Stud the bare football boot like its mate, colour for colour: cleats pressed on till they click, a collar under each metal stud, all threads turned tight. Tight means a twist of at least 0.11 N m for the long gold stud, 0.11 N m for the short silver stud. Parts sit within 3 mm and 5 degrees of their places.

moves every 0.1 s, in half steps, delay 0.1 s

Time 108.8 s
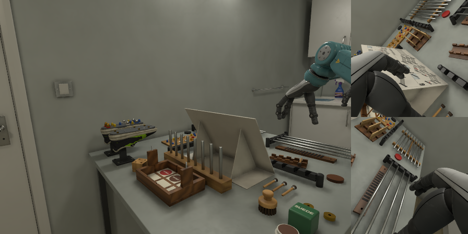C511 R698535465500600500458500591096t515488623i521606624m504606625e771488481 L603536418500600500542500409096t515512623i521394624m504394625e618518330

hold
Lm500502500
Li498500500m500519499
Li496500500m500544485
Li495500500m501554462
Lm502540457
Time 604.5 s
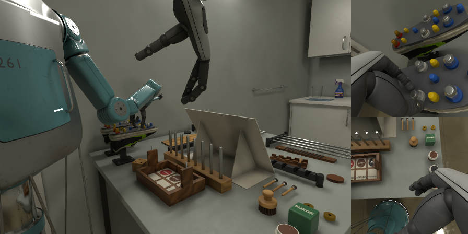C511 R496497346431565531571569511096t515488623i521606624m504606625e465467274 L447557504500600500595500468011t515472625i515434626m506457574e440526432

L500500500500490500500e518492499
L500500500500480500500t500496500i500504500e534484499
Lt500494500i501507500
L502500500500494500500t500494500i501507500
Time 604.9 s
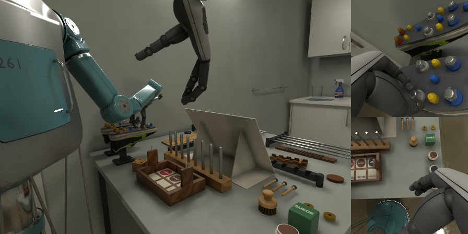C511 R496497346431565531571570511096t515488623i521606624m504606625e465467274 L447557504500600500597500476008t515470625i515436626m506457574e443524432

Lt500494500i500503500
Lt500496499i501506498
Lt501489496i502514495m500500498
Lt502482493i504521492m500500497
Lt502479492i504523491m500500497
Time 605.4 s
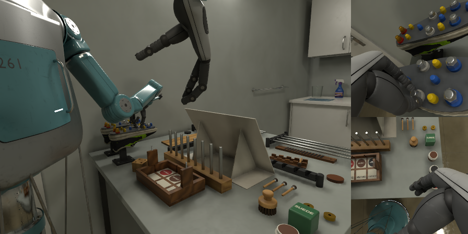C511 R496497346431565531571570511096t515488623i521606624m504606625e465467274 L447557504500600500597500477003t515466625i516440626m506457573e445524432

L500500500500508500500m500500497e501500490
L500500502500548500500i503522491m500500497e487514461
L500500500500590500500m500500497
L498500500500614500500m500500497e405546450
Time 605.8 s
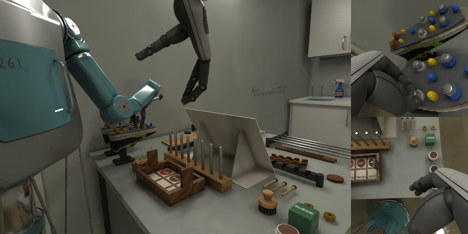C511 R496497346431565531571570511096t515488623i521606624m504606625e465467274 L447557505500600500590500456002t515466624i516440626m506456570e444525429

L498500502500618500500
L498500502500618500500m500500497e374532484
L500500502500618500500
L500500504500620498500m500500497
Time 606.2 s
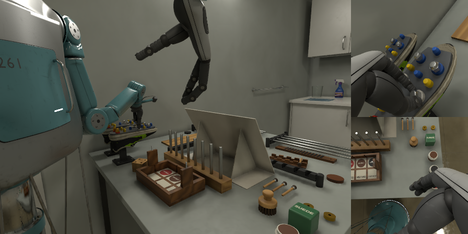C511 R496497346431565531571570511096t515488623i521606624m504606625e465467274 L447557505499600500527500404002t515466624i516441626m506456566e422533422

L500500504500620498500
L500500504500618498500
L500500504500618498500i504520492m500499498
L502500504498618498500
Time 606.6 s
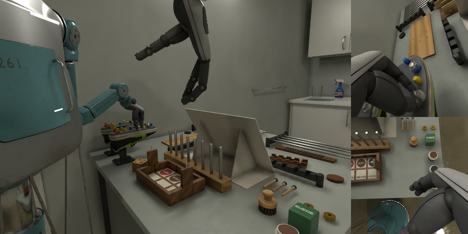C511 R496497346431565531571570511096t515488623i521606624m504606625e465467274 L447557505499600500444500417003t515466624i516441626m506456564e396533429

L502502504498620500500
L502500502498618500500e456442604
L504500502498618498500t506479492i499520491
L504500502498618498500
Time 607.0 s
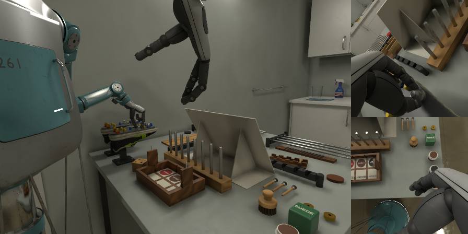C511 R496497346431565531571570511096t515488623i521606624m504606625e465467274 L448557505499600500401499487002t513466624i521442626m506455562e379522449

L504500500500620500500e538446597
L502500500500620500500
L502500500498620500500
L502500500498618500500
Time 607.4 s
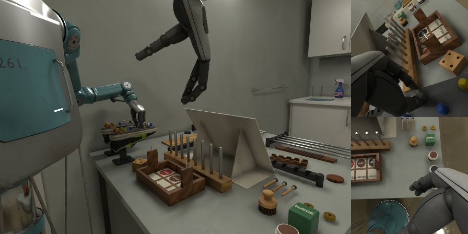C511 R496497346431565531571569511096t515488623i521606624m504606625e465467274 L448557505500600501426500567003t515466624i521442626m506455562e385510469

L502500500500610502500t505484494i499516493e566430571
L500498500500572502500t501494498i499505498
Lt498500500i501500500
Lt498501500i501500500
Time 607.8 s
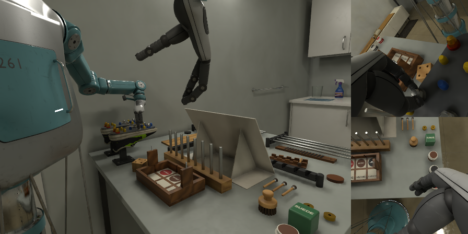C511 R496497346431565531571570511096t515488623i521606624m504606625e465467274 L448557505500600500480500598004t517467624i520440626m506455562e397498482

L500500502t499502500i501499500
Lt499502500i500499500
Lt499505500i499496500m500500502
Lt500503500i497495499m500501506
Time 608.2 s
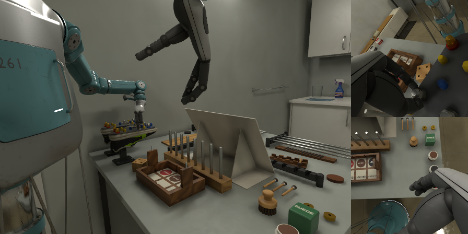C511 R496497346431565531571570511096t515488623i521606624m504606625e465467274 L448557505500600500480500598008t515470624i521438626m506455563e398498483

Lt500502500i496496499m500502507
Li497498500m500501507
L500498500500494500500i497500500m500500506
L500494500500458500500
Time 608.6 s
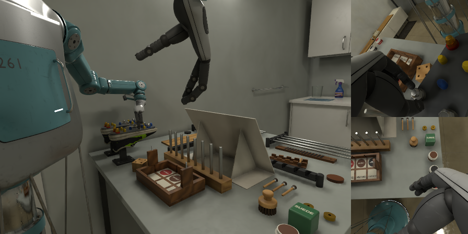C511 R496497346431565531571570511096t515488623i521606624m504606625e465467274 L448557505500600500480500598012t515472624i517433626m506457571e398498483

L500490500500418500500
L496490500500396500500e418534451
L496492500500390500500m500500501e419538439
L498496502500390500500
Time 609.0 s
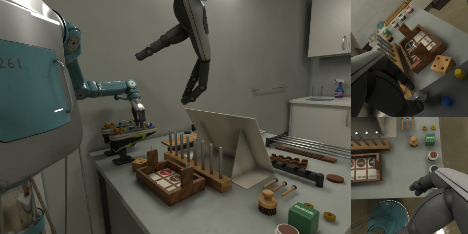C511 R496497346431565531571570511096t515488623i521606624m504606625e465467274 L448555505500600500429499571012t515472624i515434625m506457574e387503476

L500498502500392500500
L498500500500392498500
L498500498500392498500e467546416
L498500498500392498500
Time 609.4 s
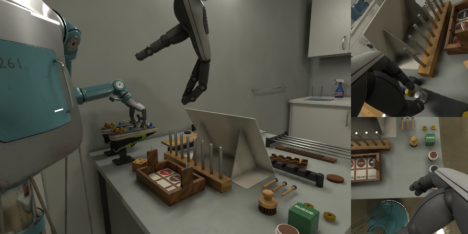C511 R496497346431565531571570511096t515488623i521606624m504606625e465467274 L448555505500600500400500500012t515472624i515434625m506457574e374511461

L500500500500390500500e517558416
L500500500500390500500
L500500500500390500500
L500504498500392500500
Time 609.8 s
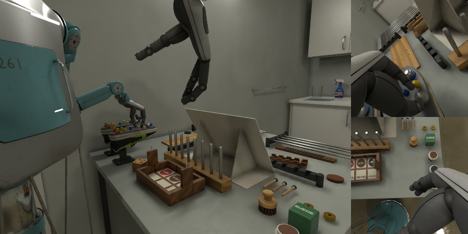C511 R496497346431565531571570511096t515488623i521606624m504606625e465467274 L447555505500600500430500429012t515472624i515434625m506457574e376523444

L500506498500392500500
L500512498500390502500
L500516498498398502500
L502512498498434502500
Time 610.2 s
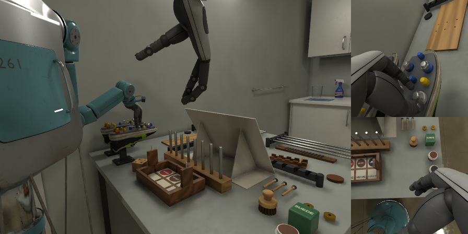C511 R496497346431565531571569511096t515488623i521606624m504606625e465467274 L447556505501600500500500400012t515472624i515434625m506457574e396533431

hold
L500502500500496502500
hold
hold
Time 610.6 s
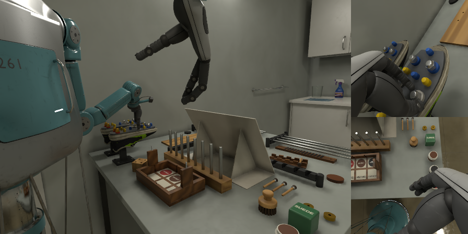C511 R496497346431565531571569511096t515488623i521606624m504606625e465467274 L447557505501600500520500402012t515472624i515434625m506457574e406534429

L500502500500510502500
L498502500500518502500t500497500i500503500
L498500500500514500500t500495500i500505500
Lt500495500i500505500
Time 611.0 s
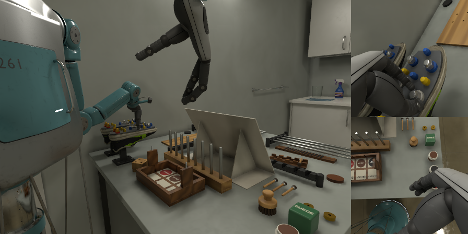C511 R496497346431565531571570511096t515488623i521606624m504606625e465467274 L447557505500600501512501401010t515471625i515435626m506457574e404534429

Lt500495500i500505500
Lt500500499i501505500
Lt500498499i500502499
Lt501488496i502511496m500500498
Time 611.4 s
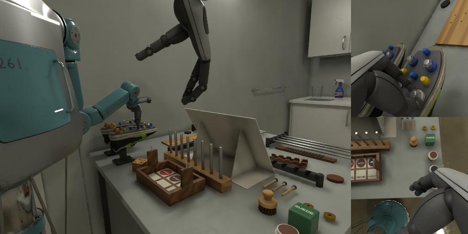C511 R496497346431565531571570511096t515488623i521606624m504606625e465467274 L447557505500600500511500401005t515469624i516440626m506457574e403534429

Lt503476492i504521491m500500497
L500500500500508500500t504470487i506527487m500500497
L500500502500546500500t504471488i505527487m500500497
L500500504500586500500m500500497
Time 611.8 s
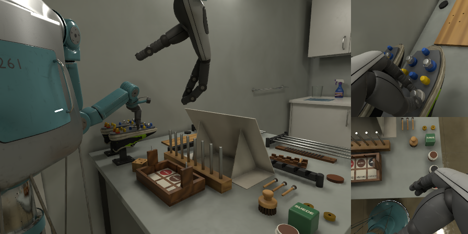C511 R496497346431565531571570511096t515488623i521606624m504606625e465467274 L447557505500600500506500400002t515466624i516441625m507457571e403534429

L500500504500606500500m500500497
L500500502498612500500m500500497
L502500502498612500500
L502500502500612498500m500500497
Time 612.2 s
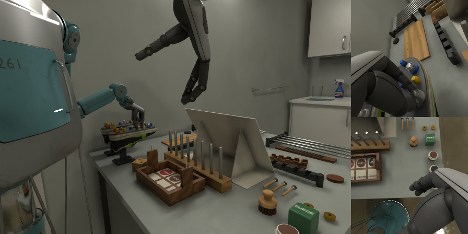C511 R496497346431565531571570511096t515488623i521606624m504606625e465467274 L447557505499600500436499423002t515466624i516442625m507456568e382527438

L502500502500612498500e447426591
L502500502498608498500m500500497
L502500502498594498500
L502500500500580498500
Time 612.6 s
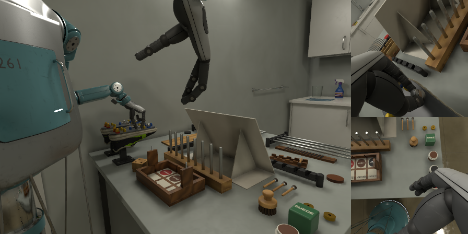C511 R496497346431565531571570511096t515488623i521606624m504606625e465467274 L448557505500600500401500490003t518467624i516442625m507456565e371513456

L502500500500572500500t499471487m500499498
L502500498500568500500
L502500498500568500500
L502500498500568500500
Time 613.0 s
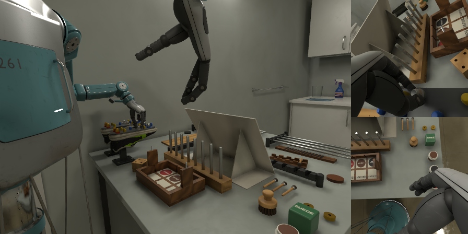C511 R496497346431565531571570511096t515488623i521606624m504606625e465467274 L448557505500600500408500540003t519466624i516441625m507455563e375506468

L502500498500568500500
L500500498500564502500t495472488
L500500498500542502500
hold
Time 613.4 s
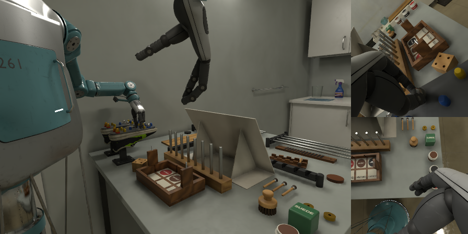C511 R496497346431565531571570511096t515488623i521606624m504606625e465467274 L448557505500600500435500576002t522466624i516441625m507455562e385501477

hold
Lt492472488i505527487
hold
Lt495486495i503515494
Lt501500500i500501500
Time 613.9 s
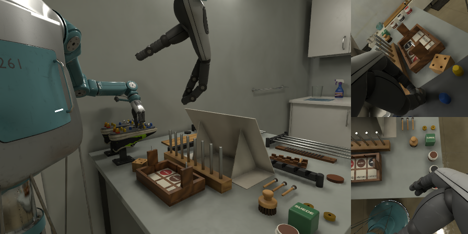C511 R496497346431565531571570511096t515488623i521606624m504606625e465467274 L448557505500600500438500578002t522466624i516441625m507455562e386500478

Lt500501500i500499500
Lt500501500i500499500
Lt499501500i500498500
L498500500500500500500t499502500i500498500
Lt499504499i500497499
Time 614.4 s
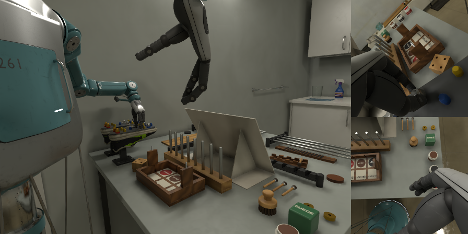C511 R496497346431565531571570511096t515488623i521606624m504606625e465467274 L448557505500600500438500578007t523468624i515438625m507455562e386500478

Li500497499
Lt500502500i500498500
Lt497501501m500501505
Lt495500501m500502507
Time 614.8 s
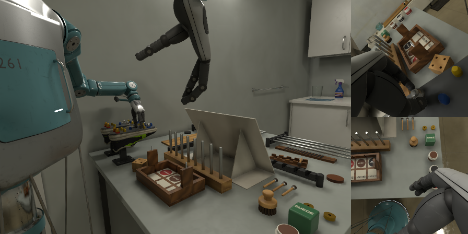C511 R496497346431565531571570511096t515488623i521606624m504606625e465467274 L448557505500600500438500578012t522472624i515435625m507455562e386500478

Lt495500500m500501509
Lt496500500
Lm499499504
Lm499500502
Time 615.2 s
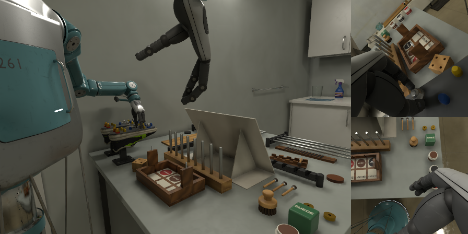C511 R496497346431565531571570511096t515488623i521606624m504606625e465467274 L448557505500600500438500578011t517472624i515434625m507457571e386500478

L500496500m500500502
L500480500500496500500
L498464502500488500500
L496468504500470500500
